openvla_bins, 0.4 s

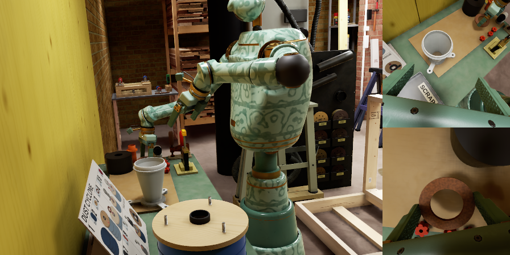R -218 147 1774, -6 98 17, -46 -18 87, 92. L -30 -28 1295, -41 71 58, 65 -21 73, 110. Base. Camera 1436, -6 -97 -24

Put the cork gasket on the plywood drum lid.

142 96 62 129 140 129 211 128 128 128 128 128 128 255 128 128 128
